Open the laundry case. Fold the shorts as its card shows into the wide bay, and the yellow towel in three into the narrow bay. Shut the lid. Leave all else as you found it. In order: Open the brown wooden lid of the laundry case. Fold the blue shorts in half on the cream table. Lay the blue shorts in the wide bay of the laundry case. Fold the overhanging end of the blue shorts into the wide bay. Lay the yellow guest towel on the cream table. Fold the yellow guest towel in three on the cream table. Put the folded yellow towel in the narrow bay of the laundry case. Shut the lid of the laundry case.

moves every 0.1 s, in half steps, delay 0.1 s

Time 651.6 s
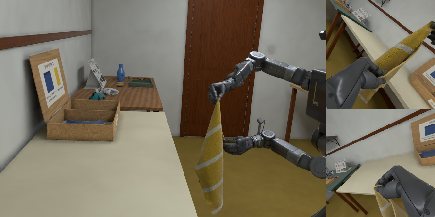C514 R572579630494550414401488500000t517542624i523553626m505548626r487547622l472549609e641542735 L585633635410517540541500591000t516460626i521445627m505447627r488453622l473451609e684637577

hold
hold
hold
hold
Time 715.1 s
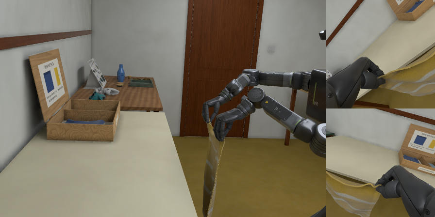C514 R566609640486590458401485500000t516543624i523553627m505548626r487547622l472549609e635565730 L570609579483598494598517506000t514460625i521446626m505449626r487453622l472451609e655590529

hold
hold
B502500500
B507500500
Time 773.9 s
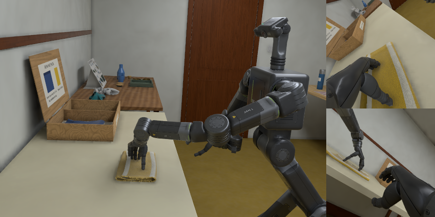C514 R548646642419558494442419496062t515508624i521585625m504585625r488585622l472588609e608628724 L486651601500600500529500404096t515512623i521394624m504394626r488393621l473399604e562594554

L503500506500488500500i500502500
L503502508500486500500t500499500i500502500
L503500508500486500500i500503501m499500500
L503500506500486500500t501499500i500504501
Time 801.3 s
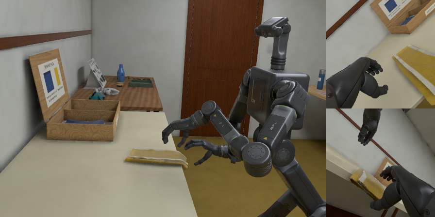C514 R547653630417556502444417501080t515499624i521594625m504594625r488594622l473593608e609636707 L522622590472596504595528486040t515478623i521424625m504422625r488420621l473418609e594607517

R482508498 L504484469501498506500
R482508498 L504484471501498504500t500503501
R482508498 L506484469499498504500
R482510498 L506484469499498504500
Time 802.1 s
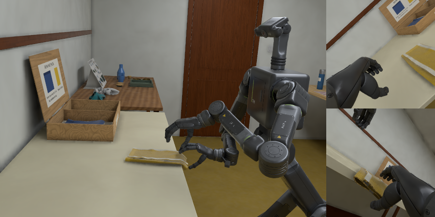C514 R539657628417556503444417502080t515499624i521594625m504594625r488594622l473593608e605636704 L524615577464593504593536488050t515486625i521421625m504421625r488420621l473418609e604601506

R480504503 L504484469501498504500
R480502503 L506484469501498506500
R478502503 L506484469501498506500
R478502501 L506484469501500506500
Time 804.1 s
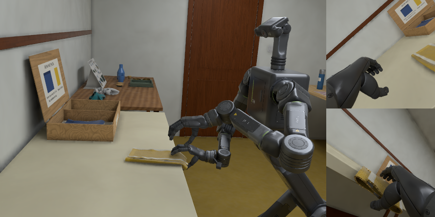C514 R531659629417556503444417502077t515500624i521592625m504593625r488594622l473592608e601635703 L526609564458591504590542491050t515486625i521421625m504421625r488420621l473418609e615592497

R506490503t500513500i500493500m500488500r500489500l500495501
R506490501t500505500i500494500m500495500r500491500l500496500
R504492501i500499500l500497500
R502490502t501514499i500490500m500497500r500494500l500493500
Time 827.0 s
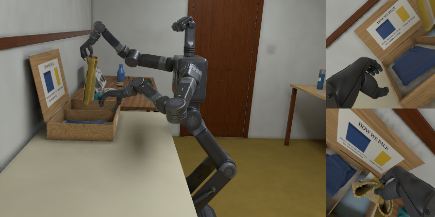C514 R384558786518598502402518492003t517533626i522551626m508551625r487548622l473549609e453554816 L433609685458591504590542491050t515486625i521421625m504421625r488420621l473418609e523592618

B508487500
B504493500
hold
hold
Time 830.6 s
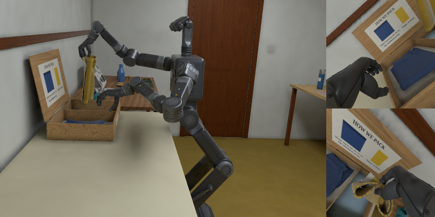C514 R381558789518598502402518492003t517533626i522551626m508551625r487548622l473549609e451554819 L431609687458591504590542491050t515486625i521421625m504421625r488420621l473418609e520592621

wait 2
R493500507500498502500
R485504510499494506500
R482506513499494506500
R482508513499494506500
R480506513499494506500
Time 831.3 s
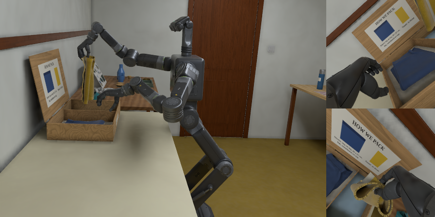C514 R378559790514599502402514489003t517533626i522551626m508552625r487548622l473549609e451554819 L431609687458591504590542491050t515486625i521421625m504421625r488420621l473418609e520592621

R480506513497494508500
R482506513497494508500
R482506513499494506500
R480506513499494506500
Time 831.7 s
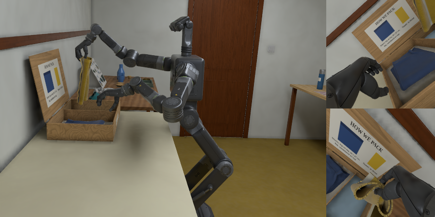C514 R373561792509600501402509484003t517533626i522551626m508552625r487548622l473549609e451555821 L431609687458591504590542491050t515486625i521421625m504421625r488420621l473418609e520592621

R482506513499492508500
R482508513499494506500
R483510510499494506500
R485512506499496506500
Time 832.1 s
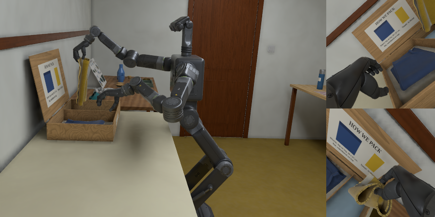C514 R368563795504600501402505480003t517533626i522551626m508552625r487548622l473549609e451556821 L431609687458591504590542491050t515486625i521421625m504421625r488420621l473418609e520592621

R488520504499496506500
R490520501
R490522501499498504500
R490520501499498506500
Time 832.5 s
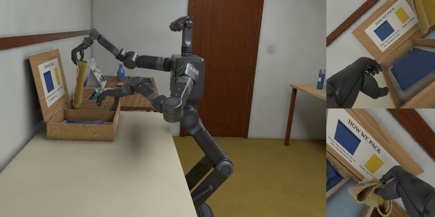C514 R365567795501600500403501478003t517533626i522551626m508552626r487548622l473549609e451559822 L431609687458591504590542491050t515486625i521421625m504421625r488420621l473418609e520592621

R490520501499496506500
R490520501499496504500
R490520501499496504500
R490522501499498504500
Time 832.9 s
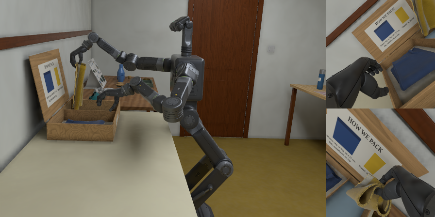C514 R362572795497600499403497475003t517533626i522551626m508552626r487548622l473549609e451563822 L431609687458591504590542491050t515486625i521421625m504421625r488420621l473418609e520592621

R490522501499498506500
R490520501499498506500
R490520501499496504500
R490520503499496504500
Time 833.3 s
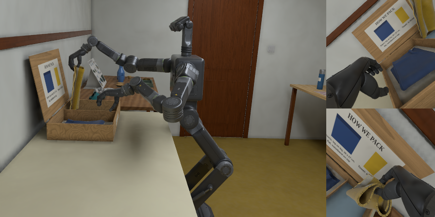C514 R360577795494600498404494474003t517533626i522551626m508552626r487548622l473549609e452566823 L431609687458591504590542491050t515486625i521421625m504421625r488420621l473418609e520592621

R492518501499498504500
R494512503
hold
hold
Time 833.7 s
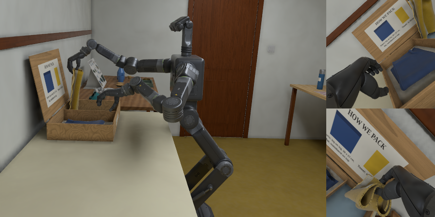C514 R358580795492600498404492473003t517533626i522551626m508552626r487548622l473549609e452568823 L431609687458591504590542491050t515486625i521421625m504421625r488420621l473418609e520592621

hold
hold
hold
hold
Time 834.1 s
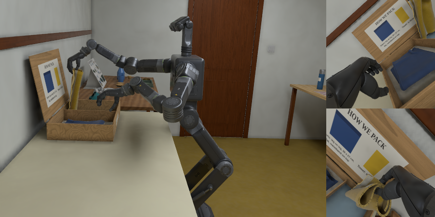C514 R358580795492600498404491473003t517533626i522551626m508552626r487548622l473549609e452568823 L431609687458591504590542491050t515486625i521421625m504421625r488420621l473418609e520592621

hold
hold
hold
hold
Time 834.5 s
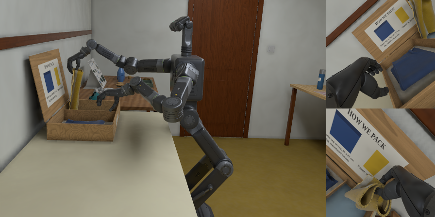C514 R358580795492600498404491473003t517533626i522551626m508552626r487548622l473549609e452568823 L431609687458591504590542491050t515486625i521421625m504421625r488420621l473418609e520592621

hold
hold
hold
hold
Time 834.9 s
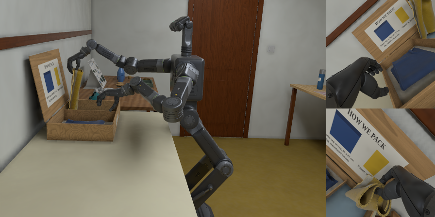C514 R358580795492600498404491473003t517533626i522551626m508552626r487548622l473549609e452568823 L431609687458591504590542491050t515486625i521421625m504421625r488420621l473418609e520592621

hold
hold
hold
hold
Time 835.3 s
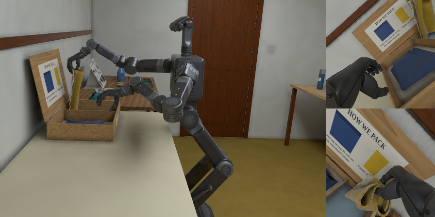C514 R358580795492600498404491473003t517533626i522551626m508552626r487548622l473549609e452568823 L431609687458591504590542491050t515486625i521421625m504421625r488420621l473418609e520592621

hold
hold
hold
hold
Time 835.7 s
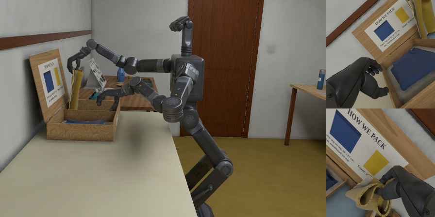C514 R358580795492600498404491473003t517533626i522551626m508552626r487548622l473549609e452568823 L431609687458591504590542491050t515486625i521421625m504421625r488420621l473418609e520592621

hold
hold
hold
hold
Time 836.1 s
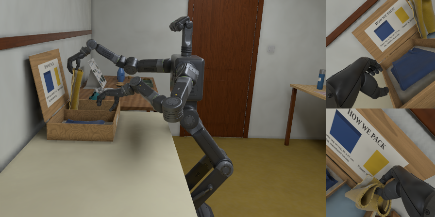C514 R358580795492600498404491473003t517533626i522551626m508552626r487548622l473549609e452568823 L431609687458591504590542491050t515486625i521421625m504421625r488420621l473418609e520592621

R502506500
R502516500500498500500
R502522500
R502520502500500498500
R506520501
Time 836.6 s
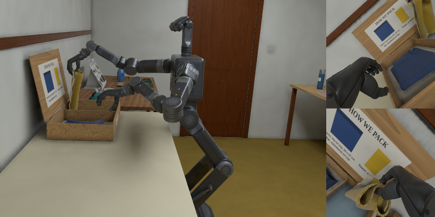C514 R357584795492600498404492472003t517533626i522551626m508552626r487548622l473549609e452570823 L431609687458591504590542491050t515486625i521421625m504421625r488420621l473418609e520592621

R510516501
R514512502
R519510504
R523510503500502500500
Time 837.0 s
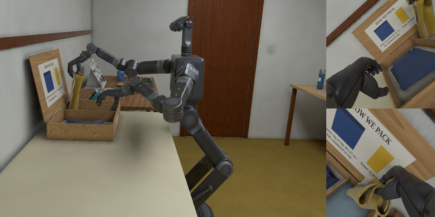C514 R359588795493600498404492472003t517533626i522551626m508552626r487548622l473549609e453575825 L431609687458591504590542491050t515486625i521421625m504421625r488420621l473418609e520592621

R525510503
R525508503500502500500
R523508503
R523508503500502500500
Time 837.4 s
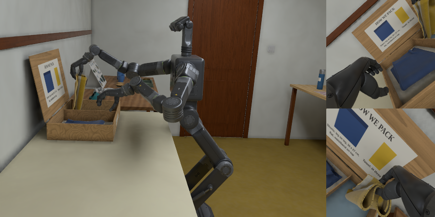C514 R364590795492600498404492474003t517533626i522551626m508552626r487548622l473549609e455580829 L431609687458591504590542491050t515486625i521421625m504421625r488420621l473418609e520592621

R523510503500502498500
R523508503
R523508503
R523510503500502500500
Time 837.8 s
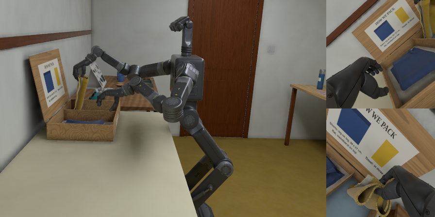C514 R368592795493600498404493475003t517533626i522551626m508552626r487548622l473549609e457583832 L431609687458591504590542491050t515486625i521421625m504421625r488420621l473418609e520592621

R523510503e510512517
R520510501500502498500e510508517
R521510503e508510513
R522510501
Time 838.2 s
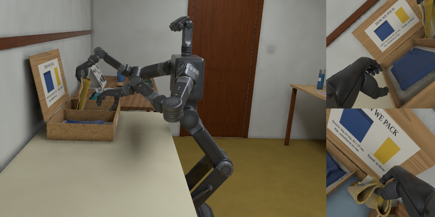C514 R372595796494600498403493476003t517533626i522551626m508552626r487548622l473549609e460586835 L431609687458591504590542491050t515486625i521421625m504421625r488420621l473418609e520592621

R523508503500500498500
R523508503502502498500
R523508503
R522508501
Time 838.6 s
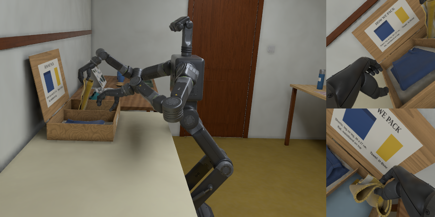C514 R376597796495600499403495477003t517533626i522551626m508552626r487548622l473549609e462589837 L431609687458591504590542491050t515486625i521421625m504421625r488420621l473418609e520592621

R521510503500500498500
R521510503500502498500
R523510503500502498500
R522510501
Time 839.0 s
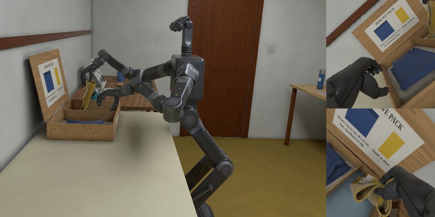C514 R380600796495600499403495478003t517533626i522551626m508552626r487548622l473549609e464592839 L431609687458591504590542491050t515486625i521421625m504421625r488420621l473418609e520592621

R522508501500500498500
R520510501
R521512503500502498500
R521512503
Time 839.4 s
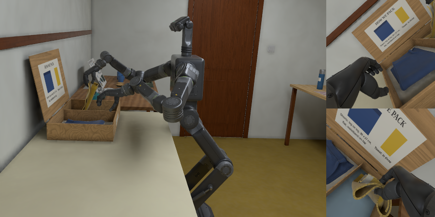C514 R384602797496600499402496478003t517533626i522551626m508552626r487548622l473549609e466594841 L431609687458591504590542491050t515486625i521421625m504421625r488420621l473418609e520592621

R520514501500502498500
R518514502
R518514502502502498500
R519512504
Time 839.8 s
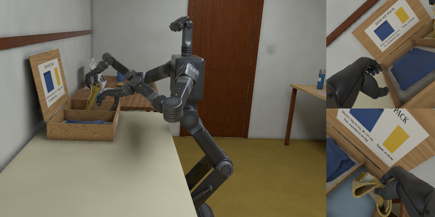C514 R388606797497600499402497480003t517533626i522551626m508552626r487548622l473549609e468597843 L431609687458591504590542491050t515486625i521421625m504421625r488420621l473418609e520592621

R518512502
R519514504500502498500
R518514502
R518512502
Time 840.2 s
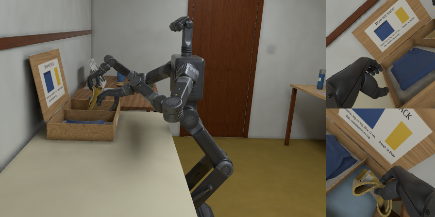C514 R392609797499600500402499481003t517533626i522551626m508552626r487548622l473549609e471599845 L431609687458591504590542491050t515486625i521421625m504421625r488420621l473418609e520592621

R520514501500500498500
R518512502500502498500
R518512502
R512506502
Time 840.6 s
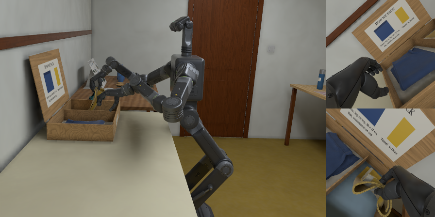C514 R395612797500600500402499482003t517533626i522551626m508552626r487548622l473549609e473601846 L431609687458591504590542491050t515486625i521421625m504421625r488420621l473418609e520592621

hold
hold
hold
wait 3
R506504501502500498500
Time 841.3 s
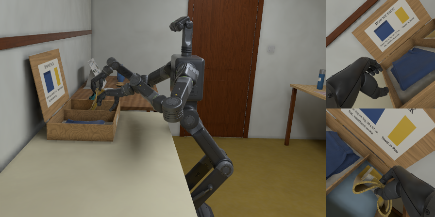C514 R396613798500600500402500482003t517533626i522551626m508552626r487548622l473549609e474601847 L431609687458591504590542491050t515486625i521421625m504421625r488420621l473418609e520592621

R512510500501500496500
R516514502501500494500
R516514502
R516514502501500496500
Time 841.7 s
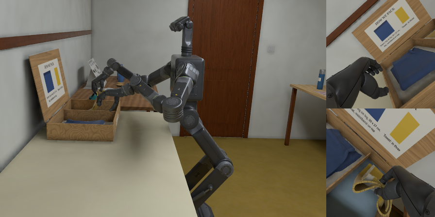C514 R399616798503600501402503482003t517533626i522551626m508552626r487548622l473549609e475602847 L431609687458591504590542491050t515486625i521421625m504421625r488420621l473418609e520592621

R516514502501500494500
R516514502501500494500
R516514502501500494500
R516514502
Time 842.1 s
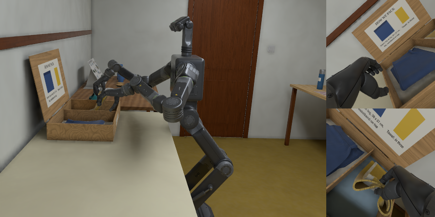C514 R402619798507600502402507482003t517533626i522551626m508552626r487548622l473549609e476604848 L431609687458591504590542491050t515486625i521421625m504421625r488420621l473418609e520592621

R516512502499500496500
R510508501499500496500
hold
hold
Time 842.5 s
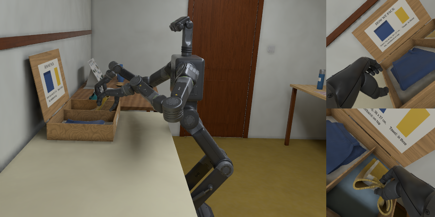C514 R404621798509600501402509482003t517533626i522551626m508552625r487548622l473549609e477605848 L431609687458591504590542491050t515486625i521421625m504421625r488420621l473418609e520592621

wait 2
Ri497476488r501508500l499506500
Rl499508501
Rr502508500l496515503
Rr501518505l497516502
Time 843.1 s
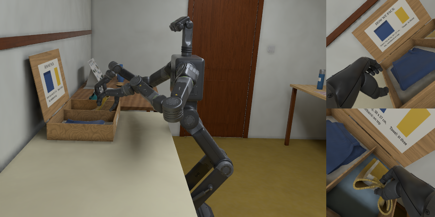C514 R404621798509600502402509482003t517533626i521551626m508551625r488554622l472555610e477604848 L431609687458591504590542491050t515486625i521421625m504421625r488420621l473418609e520592621

Rr501518504l499516501
Rr500518503l500517500
Rr499517501l501517498
Rr499517500l502517497
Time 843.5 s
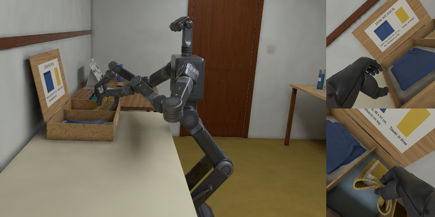C514 R404621798509600501402509482003t517533626i521551626m508551625r489575626l469577612e477604848 L431609687458591504590542491050t515486625i521421625m504421625r488420621l473418609e520592621

Rr499516499l504517495
Rr499514498l503516494
Rr499513497l501512494
Rr499513496l499509496
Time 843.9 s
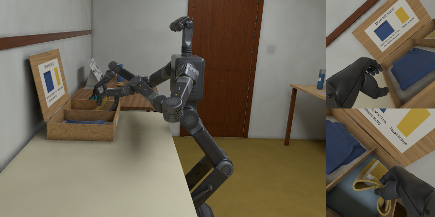C514 R404621798509600501402509482003t517533626i521551626m508551625r488595625l473598606e477604848 L431609687458591504590542491050t515486625i521421625m504421625r488420621l473418609e520592621

Rr500510497
R504500501
R508504501502498498500
R510508501
